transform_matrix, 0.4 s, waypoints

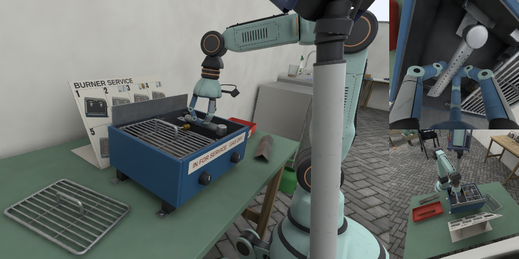R 346 105 928, -1 7 -100, -1 100 7, 17, tips 0 -24 147, 7 10 142, -8 10 142. Base. Camera -52 696 1173, 55 -75 -36, -78 -62 10
matrix: -1.000 -0.007 -0.010 0.346 -0.008 0.997 0.073 0.105 0.010 0.074 -0.997 0.928; gripper: 0.017; thumb: 0.000 -0.024 0.147; index: 0.007 0.010 0.142; middle: -0.008 0.010 0.142
base: 0.000 0.000 0.000

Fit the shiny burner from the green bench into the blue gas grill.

matrix: -1.000 -0.016 -0.012 0.343 -0.017 0.996 0.082 0.108 0.010 0.082 -0.997 0.879; gripper: 0.002; thumb: 0.000 -0.008 0.140; index: 0.001 0.001 0.137; middle: -0.002 0.001 0.137
